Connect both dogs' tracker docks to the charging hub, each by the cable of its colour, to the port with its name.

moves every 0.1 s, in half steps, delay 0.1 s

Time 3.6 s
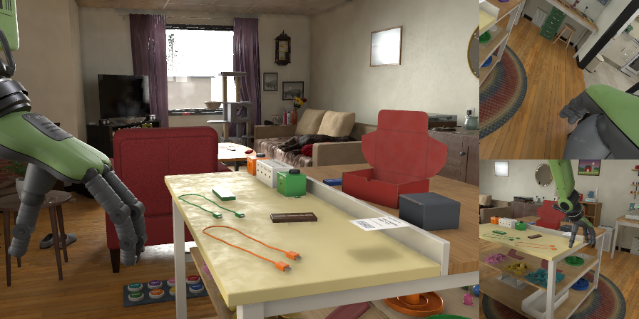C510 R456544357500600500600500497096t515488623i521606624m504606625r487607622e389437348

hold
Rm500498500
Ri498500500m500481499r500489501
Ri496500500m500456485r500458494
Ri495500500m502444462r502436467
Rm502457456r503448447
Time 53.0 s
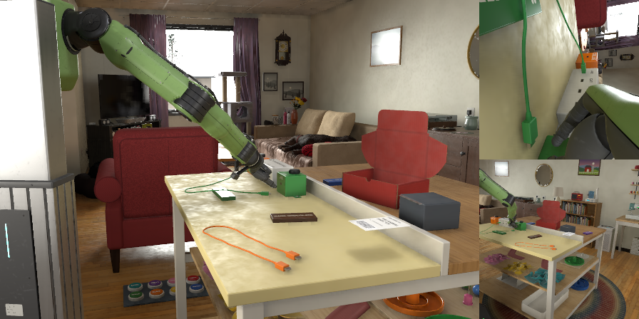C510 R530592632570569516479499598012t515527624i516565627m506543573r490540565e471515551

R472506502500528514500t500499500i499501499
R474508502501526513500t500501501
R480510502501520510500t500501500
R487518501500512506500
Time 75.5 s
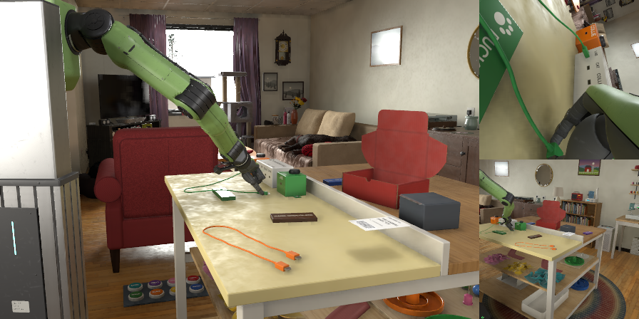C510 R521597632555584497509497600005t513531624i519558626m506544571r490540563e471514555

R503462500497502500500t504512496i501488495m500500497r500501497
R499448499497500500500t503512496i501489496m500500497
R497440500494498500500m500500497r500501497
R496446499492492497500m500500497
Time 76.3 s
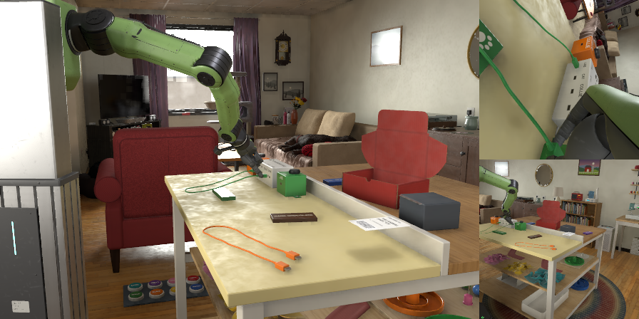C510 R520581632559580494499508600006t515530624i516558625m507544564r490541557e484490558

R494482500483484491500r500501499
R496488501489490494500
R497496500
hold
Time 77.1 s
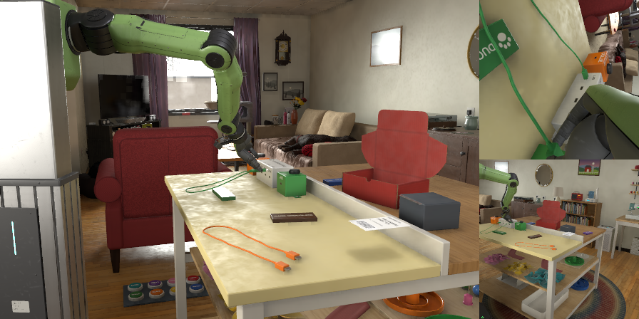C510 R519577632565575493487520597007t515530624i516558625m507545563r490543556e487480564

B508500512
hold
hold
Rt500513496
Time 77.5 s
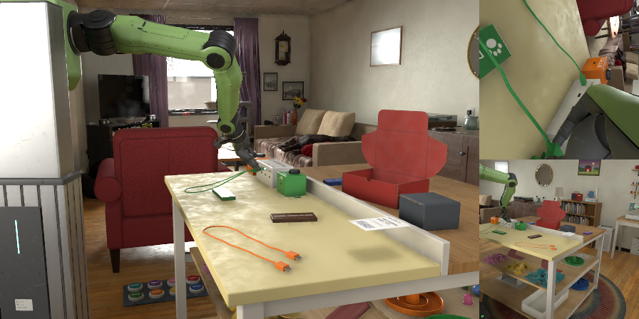C510 R518577638565575495485520597007t515530624i516558625m507545563r490543556e487480569

hold
hold
hold
hold
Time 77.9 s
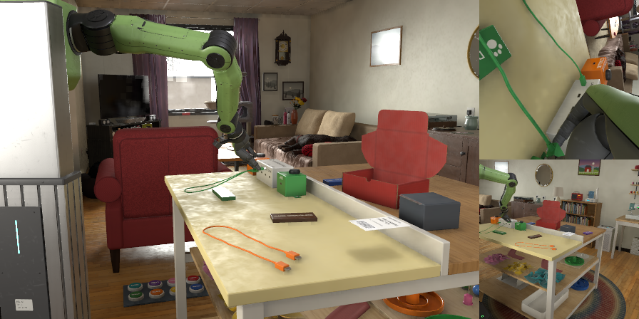C510 R518577637565575495485520597006t514531624i516558625m507545563r490543556e487480569

hold
hold
R509510492503498503500
R519526485503496506500
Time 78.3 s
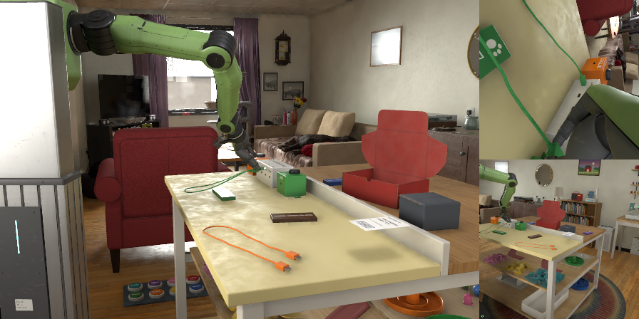C510 R518577638565575495485520597006t514531624i516558625m507545563r490543556e487480569

R530540477508492509500
R537548472513488510500
R537544472515488507500t501514496i502487495
R534534481515492505500t502516495i503484494
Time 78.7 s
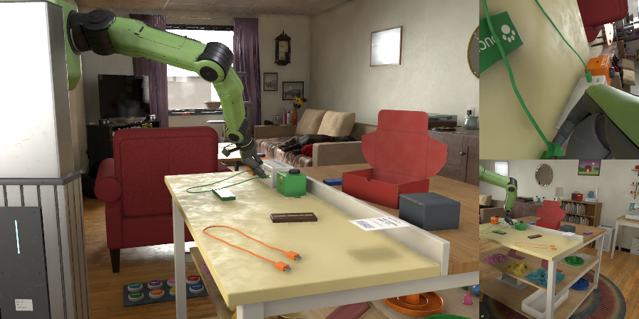C510 R524585633561579503479513597006t514531624i516558625m507545563r490543556e483490561

R527520493513494502500t502514496i503486495
R518508499508496500500t501512497i502488496
R510500502
hold
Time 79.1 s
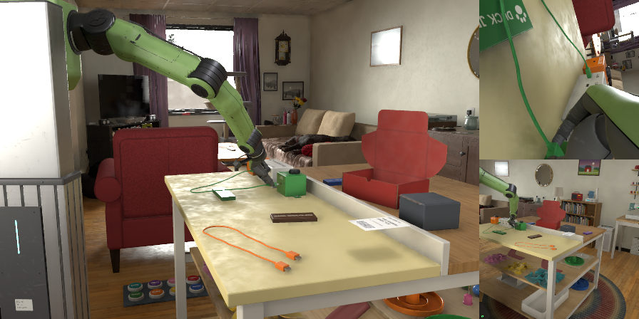C510 R529590631559580513473504596006t514531624i517558625m507545563r490543556e479499559

Rt502512497
hold
hold
hold
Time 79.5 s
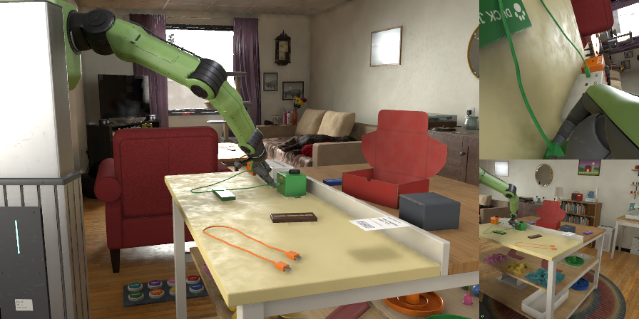C510 R530590631559580513473503596006t514531624i516558625m507545562r490543556e479500559

R504500501501500499500
R508502503
R510502504503502497500
R511500503501502496500
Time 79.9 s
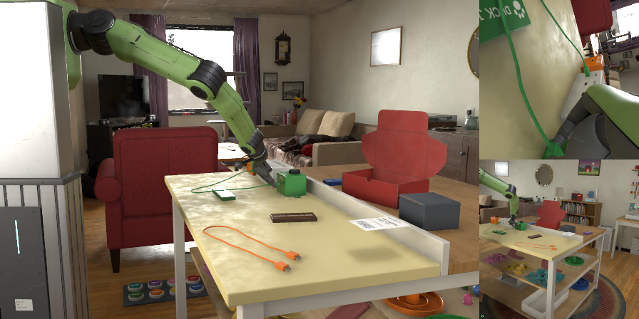C510 R531590632559579514473503596006t514531624i516558625m507545562r490543556e479501559

R510500502501500496500
R511502500501500496500t500514496i502487495
Rt500517495i503484494
Rt500519493i503482492
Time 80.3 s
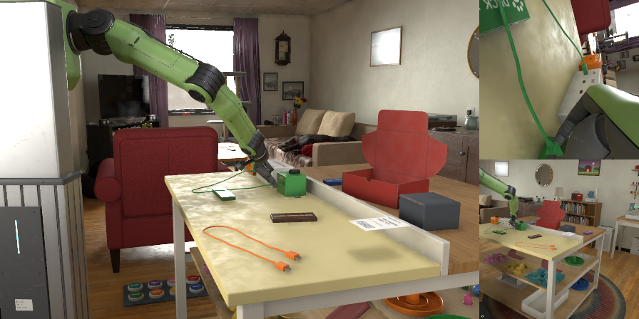C510 R532590632561577515474502597006t516531624i516558625m507545562r490543556e478503559

Rt500522492i504479491
Rt500524491i504477490
Rt500526489i505474488
Rt501531487i506470485
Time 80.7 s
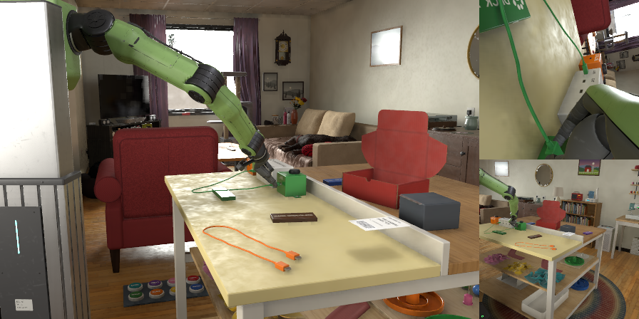C510 R532590632562577515474502597006t516531624i516558625m507545562r490543556e478503559

R510500499500500497500t502534484i507466481
R513500499499498496500t501535483i507465480
R516498499499498496500
R516500499499498496500
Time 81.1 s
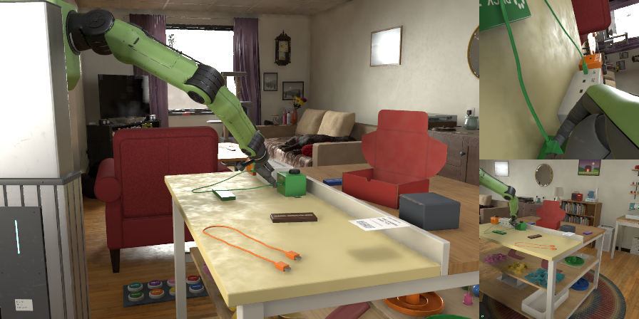C510 R533590632562577515473502596005t517532624i516558625m507545562r490543556e477504559

R514500500499498496500
hold
R513500499
hold
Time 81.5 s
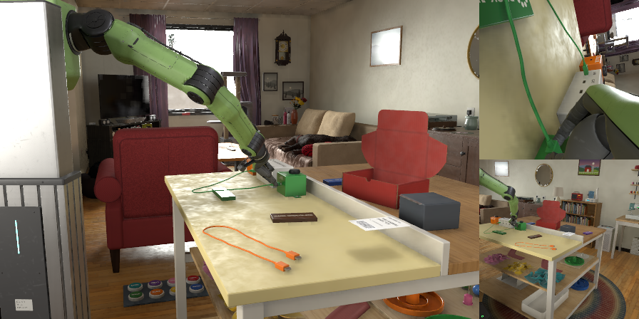C510 R533590632563576516472503596004t517533623i517558625m507545562r490543556e477504560

Rt501538480i508461476
R516500499500500497500t501540478i508459473
R518500499499498496500
R520500500499498493500t504540478
R521502499
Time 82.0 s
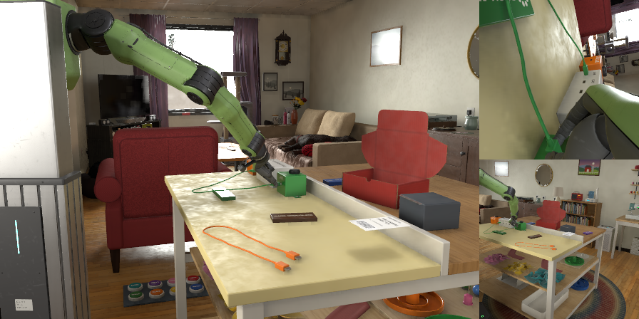C510 R533590632564575517471503596004t518534623i516560625m507545562r490543556e477504560

hold
hold
hold
R506500500497500500500t500533483i508459477
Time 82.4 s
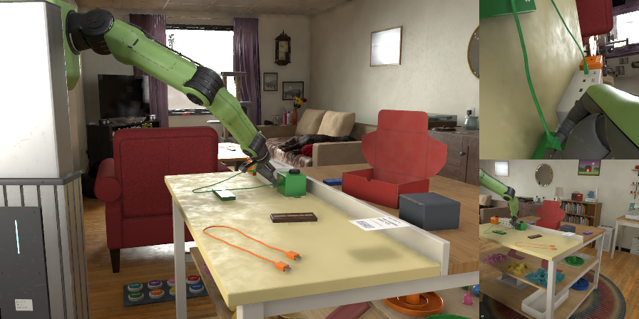C510 R534590632565574517470503595003t520536622i516561626m507545562r490543556e477505560

R500500500t499524490i505469486
R500500500499500501500t500509497i502489497
R501500499499502501500t501500500i500501500
Rt501499500i500503500
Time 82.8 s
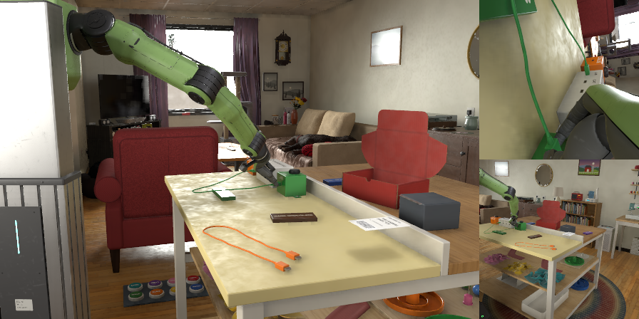C510 R534590633565574517470504595004t520534623i516561626m507545562r490543556e477504560

Rt500498499i499503499
Rt500497499i500503499
Rt497491501i500507500m500499505r500498504
Rt496492502i500505500m500499506r500499505
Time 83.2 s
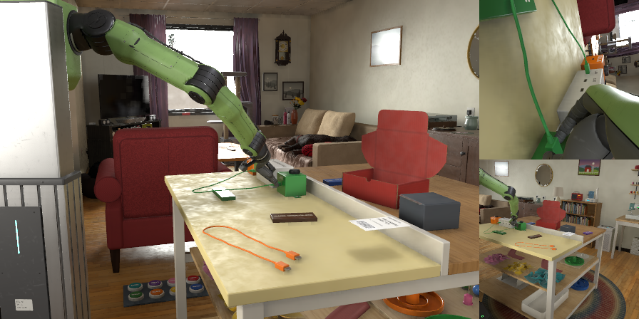C510 R534590632565574516471505596008t521532622i516565625m507545562r490543556e478504560

R497500500t496494502m500500506r500500506
R492500500501498504500t497498501i499500500m500500506r500499506
R484502498503498511500t498499500m500500505
R480502497504498513500m500500502r500498504
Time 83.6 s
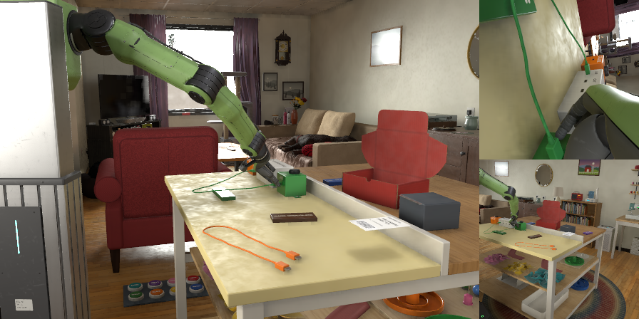C510 R534590632564575517470504595018t516524624i516570625m507544569r490542562e478503560

R482502495503498511500m500500502
R489502497r500500501
R494500500500500503500
Rt500504500i500495500m500500502
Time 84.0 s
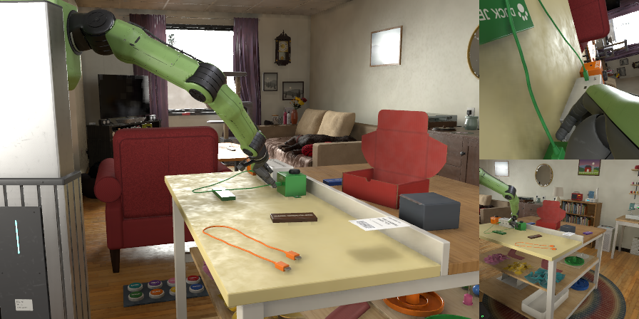C510 R530591632558579519469500595018t515524624i515570625m507544573r490540566e478502559

hold
Rt500504500i500494500
Rt500504500i501494500
Ri501494500
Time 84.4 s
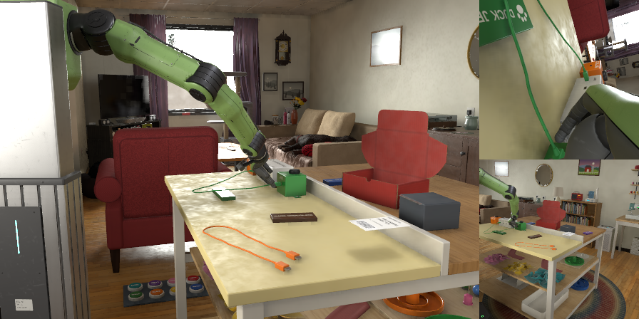C510 R530591632558580519469500595012t515527624i515565626m507544575r490540566e478502559

Rt500503500i501494500
Rt499503500i500494500
Rt499504500i500494500
Rt500504500i501494500
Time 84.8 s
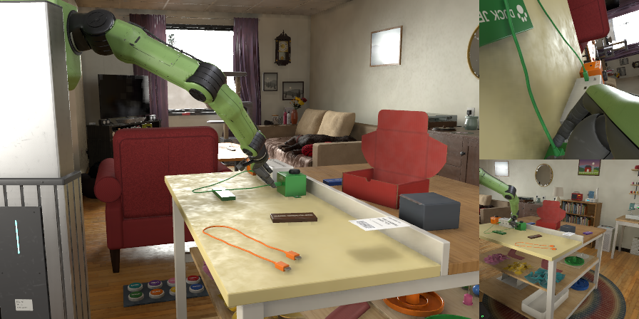C510 R530591632558580519469500595005t515531624i516558626m507544575r490540566e478502559

Rt500504500i500499499
Rt500503499i501494498m500500499
Rt501511497i502486495m500500497r500500498
Rt501516494i503481493r500500497
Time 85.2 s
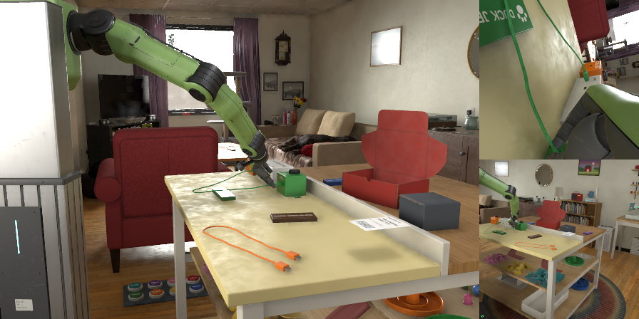C510 R530591632558580519469500595001t515534624i516555626m507544575r490540566e478502559

Rt501515495m500500497
Rt500512496i502488495m500500497r500500497
Ri502488495m500500497r500500497
Rm500500497
Rm500500497r500500497
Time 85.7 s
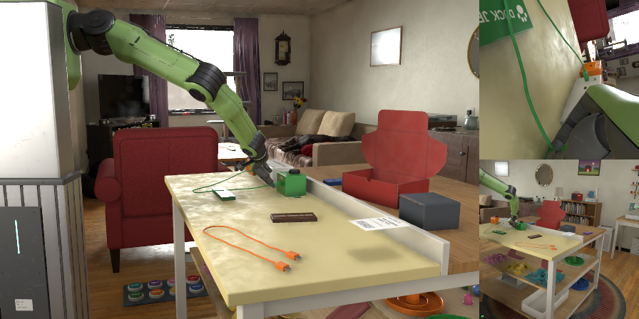C510 R530591632558580519469500595000t516536624i517552625m507544570r490540562e478502559

R504498499
R509496497m500500497r500501497
R514496497501500499500t500513496i502486495m500500497
R516498499501500496500t500516495i503483493m500500497r500501498
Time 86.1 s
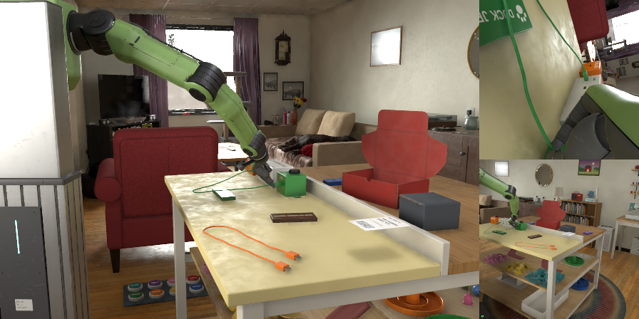C510 R530590632557580519469500595000t517536624i517552625m507544566r490541558e478502559

R516500499t500518493i504480491m500501498r500501499
Rt500522491i504477489m500501498r500501499
R513502499t500524490i504474487r500501499
Rt500526488i505472485r500501499
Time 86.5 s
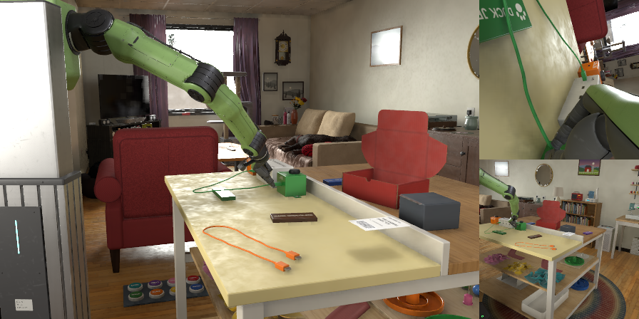C510 R531590632558579520469499595000t518536624i517552625m507545563r490542557e478503559

hold
Rt500526488
R509500497499502501500
R504500499
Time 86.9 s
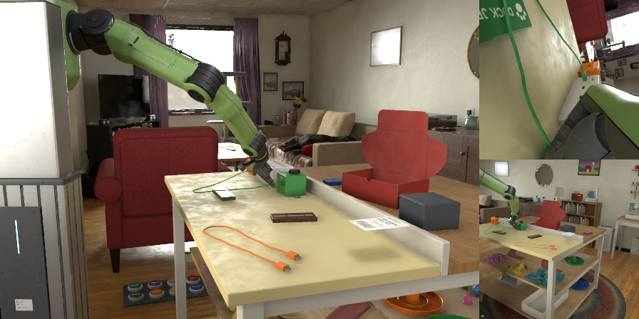C510 R531590632558579520469499595000t518537624i517552626m507545562r490543556e478503559

R500500497497500503500
R496498499
R496498499
R496498499499500501500t501524490i505474487
